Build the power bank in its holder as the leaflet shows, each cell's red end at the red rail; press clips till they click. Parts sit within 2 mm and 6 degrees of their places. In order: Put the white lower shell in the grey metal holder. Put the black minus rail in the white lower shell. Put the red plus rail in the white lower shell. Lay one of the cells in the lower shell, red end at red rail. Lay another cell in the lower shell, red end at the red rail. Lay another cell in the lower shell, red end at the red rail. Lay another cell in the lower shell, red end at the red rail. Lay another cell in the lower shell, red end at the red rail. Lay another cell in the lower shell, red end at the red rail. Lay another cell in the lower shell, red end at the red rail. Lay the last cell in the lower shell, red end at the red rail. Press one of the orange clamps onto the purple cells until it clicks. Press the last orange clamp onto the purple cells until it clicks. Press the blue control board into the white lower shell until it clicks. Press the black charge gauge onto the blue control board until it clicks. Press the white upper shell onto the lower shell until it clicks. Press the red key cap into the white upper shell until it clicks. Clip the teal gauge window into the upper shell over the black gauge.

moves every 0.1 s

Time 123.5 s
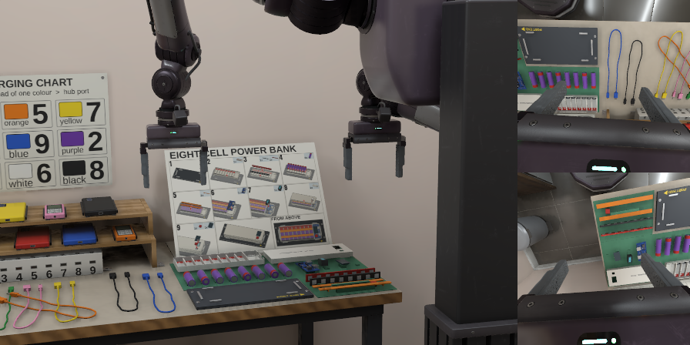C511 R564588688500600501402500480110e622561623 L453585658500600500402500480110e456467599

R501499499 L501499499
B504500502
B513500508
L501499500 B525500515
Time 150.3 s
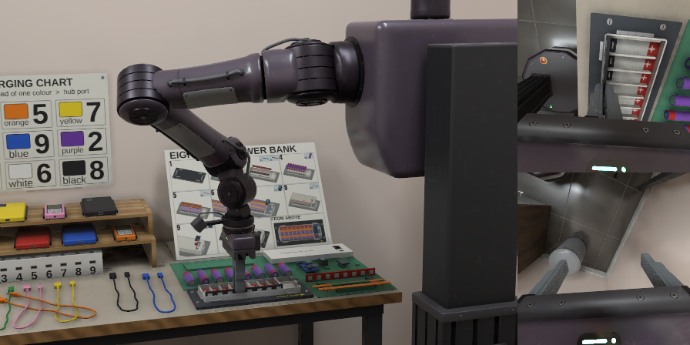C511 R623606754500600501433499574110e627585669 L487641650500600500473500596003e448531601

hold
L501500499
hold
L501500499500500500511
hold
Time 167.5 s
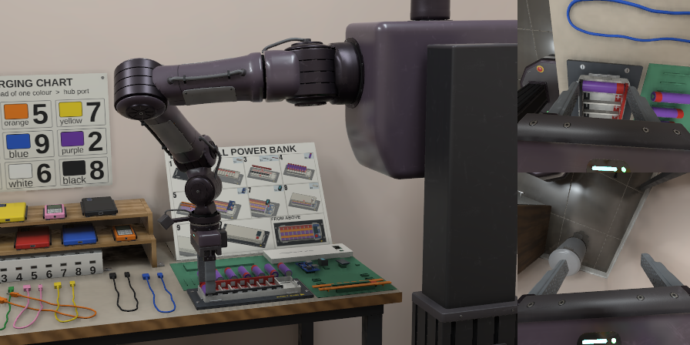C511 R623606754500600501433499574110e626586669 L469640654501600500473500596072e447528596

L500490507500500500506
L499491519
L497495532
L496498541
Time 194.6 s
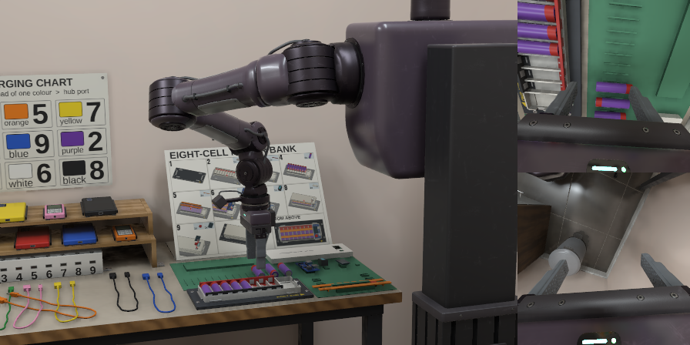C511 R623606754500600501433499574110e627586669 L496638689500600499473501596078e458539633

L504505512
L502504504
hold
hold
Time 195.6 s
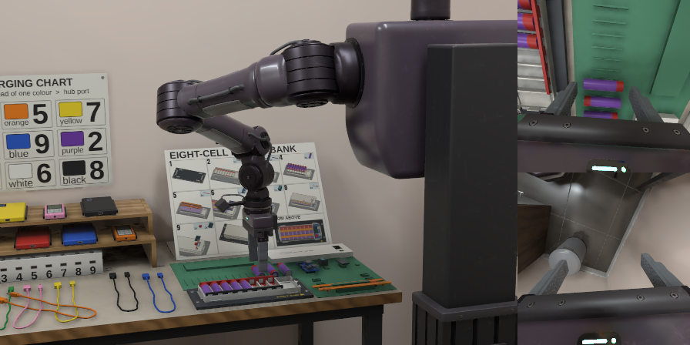C511 R623606754500600501433499574110e626586669 L496641692500600500473500596078e460540636

L500505499
L501504499
L501503499
hold
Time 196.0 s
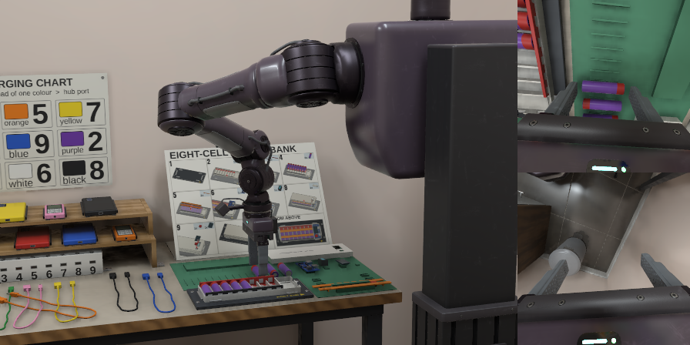C511 R623606754500600501433499574110e626586669 L496643693500600500473500596078e461541636

hold
L500499499500500500475
hold
hold
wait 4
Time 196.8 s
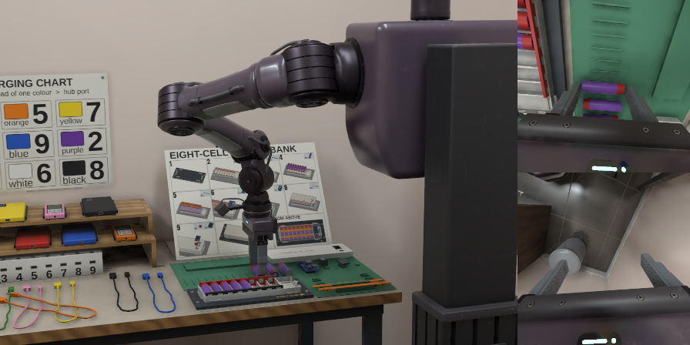C511 R623606754500600501433499574110e626586669 L496643693500600500473500596065e461541636

hold
hold
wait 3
L500491499
L500483496
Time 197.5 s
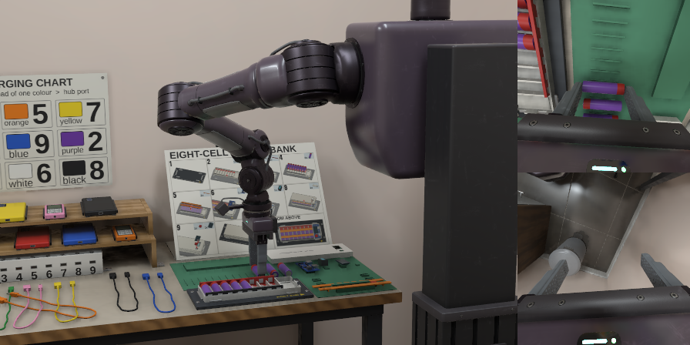C511 R623606754500600501433499574110e626586669 L496642693500600500473500596064e460541636

L500478484
L499478470
L498485458
L497494450
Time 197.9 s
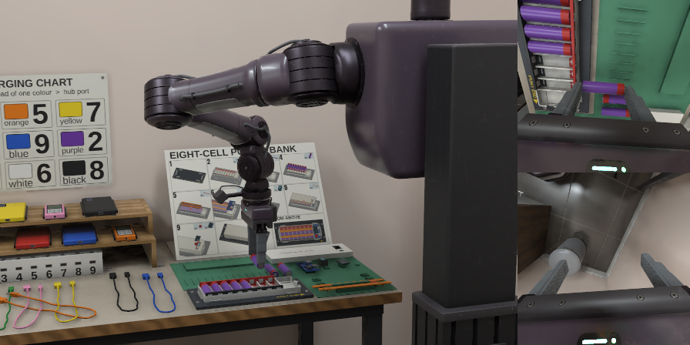C511 R623606754500600501433499574110e626586669 L496633681500600500473500596064e454537626

L498499451e486493468
L498501457
L499504471
L500506484
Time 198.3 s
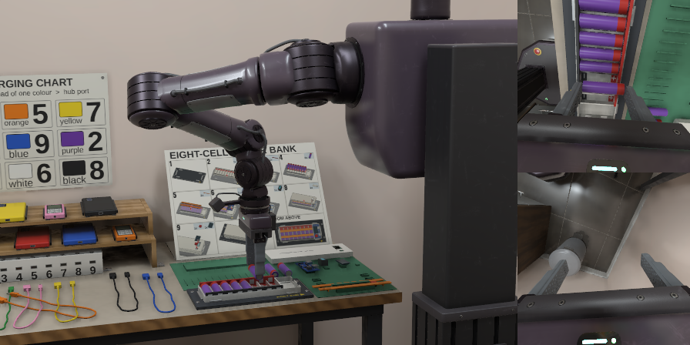C511 R623606753500600501433499574110e626586669 L495634663500600500473500596064e450535613

L501504493
hold
hold
hold
L500500500
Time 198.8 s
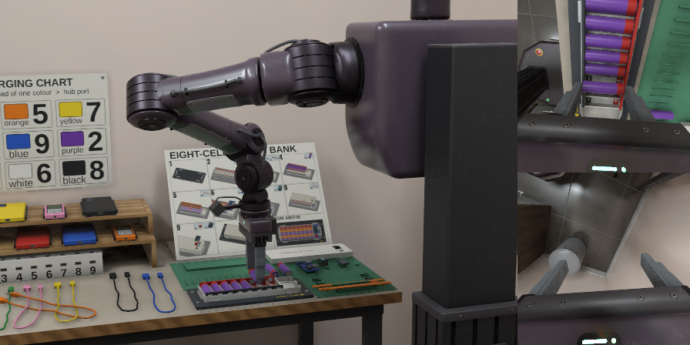C511 R623606754500600501433499574110e627586669 L496635661500600500473500596064e450535612

L500502500
L501505499
L501508499
L500509499
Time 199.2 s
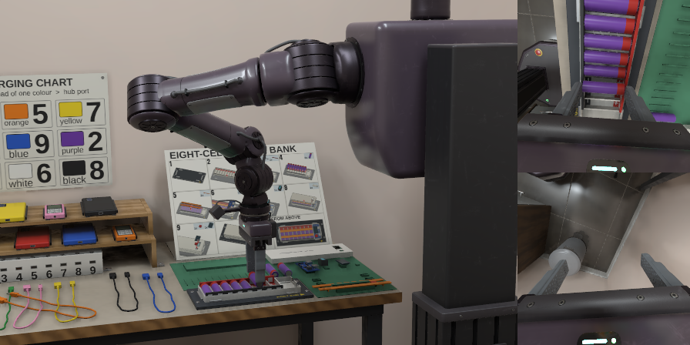C511 R623606754500600501433499574110e627586669 L496638661500600500473501596064e450536612

L500508499501500500510
L500505499501500500508
L501501499
hold
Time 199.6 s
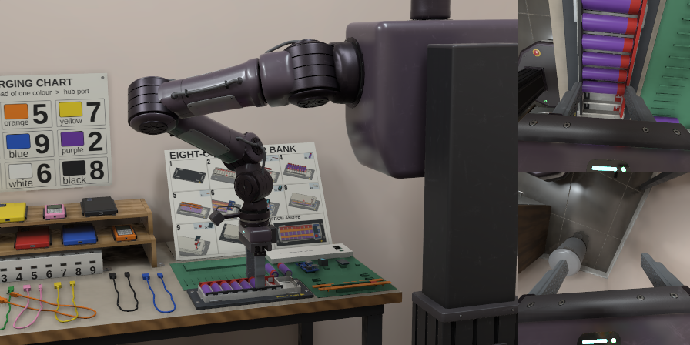C511 R623606754500600501433499574110e626586669 L495640661500600500473500596064e450537612

hold
hold
hold
hold
hold
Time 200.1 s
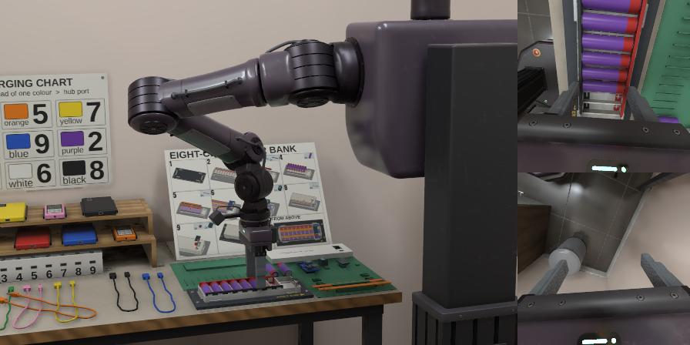C511 R623606754500600501433499574110e626586669 L496640661500600500473500596072e450537612

hold
hold
hold
L501494503
L503489509500500500506
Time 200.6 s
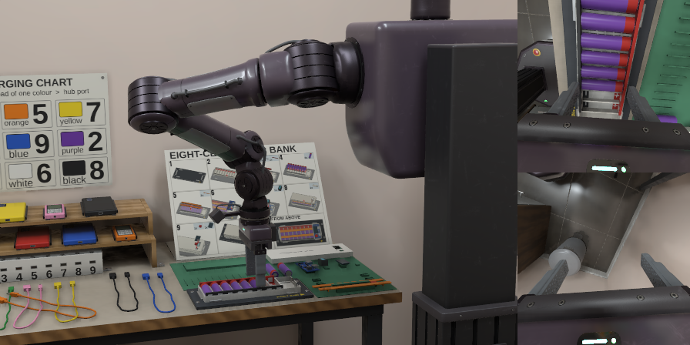C511 R623606754500600501433499574110e626586669 L496639662501600500473500596072e450537613

L508491522
L511495535
L514498544
L515500548e522505544
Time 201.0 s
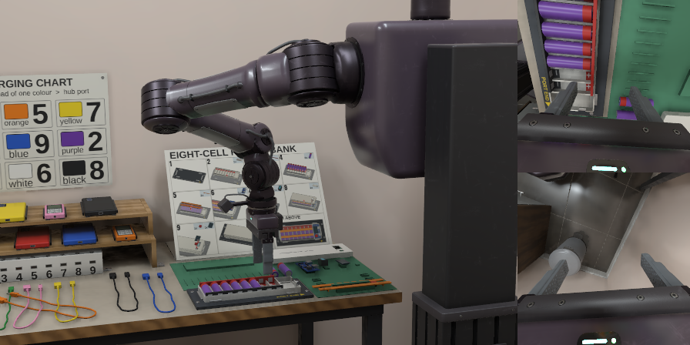C511 R623606754500600501433500574110e627586669 L500637679501600500473500596078e454539625

L514500544e523502541
L513501538
L509503525
L504505513
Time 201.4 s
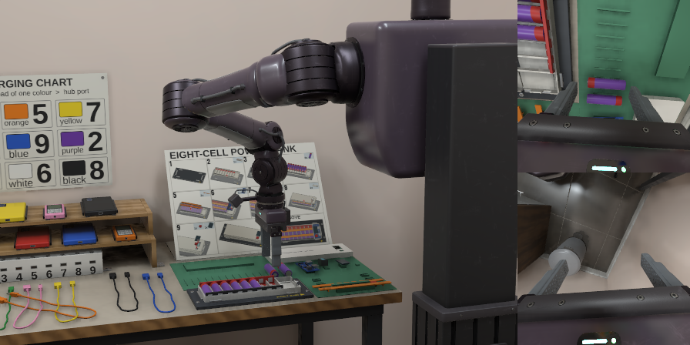C511 R623606754500600501433499574110e627586669 L504639694500600500473500596078e462540639

hold
L500501500
hold
L500499499
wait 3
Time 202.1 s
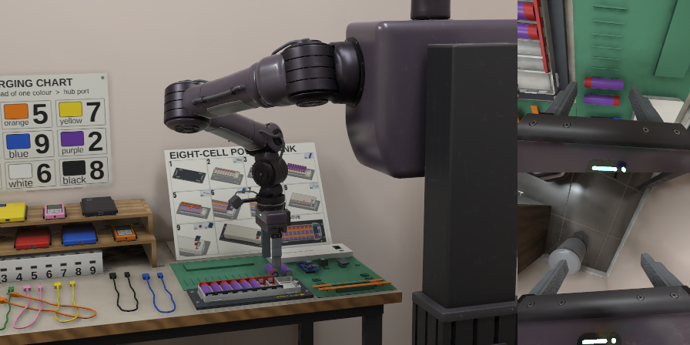C511 R623606754500600501433499574110e626586669 L504639695500600500473500596078e463541640

hold
hold
L500503499
L499506499
L500506498
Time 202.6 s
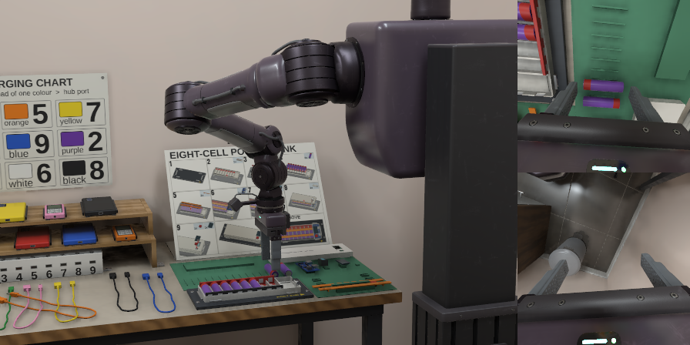C511 R623606754500600501433499574110e626586669 L504641695500600500473500596078e463541640

L501505498
L501504499
L500503499
hold
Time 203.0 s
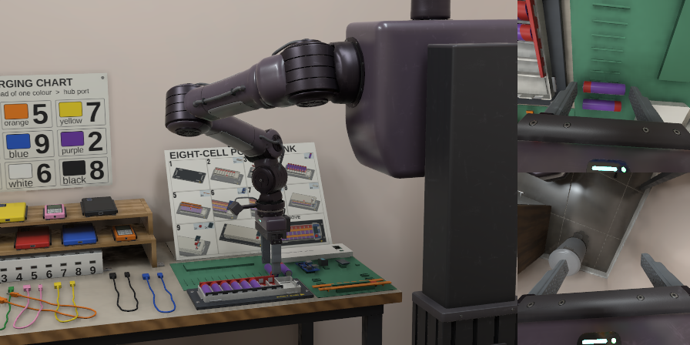C511 R623606754500600501433499574110e626586669 L504643695500600500473500596078e464542640

hold
L500499500500499500475
hold
L501499499
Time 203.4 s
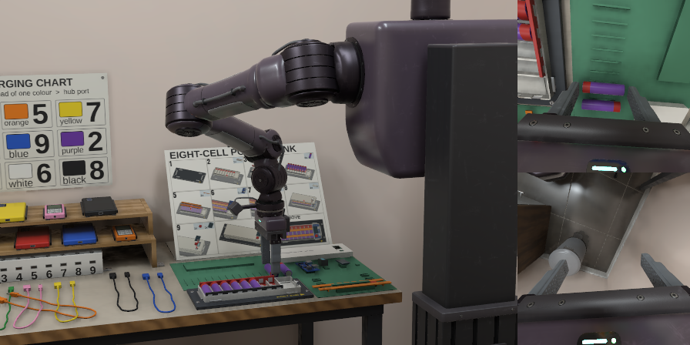C511 R623606754500600501433499574110e626586669 L504643695501600500472500596066e464542640

hold
hold
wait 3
L500491499500501500500
L500482498500504500500
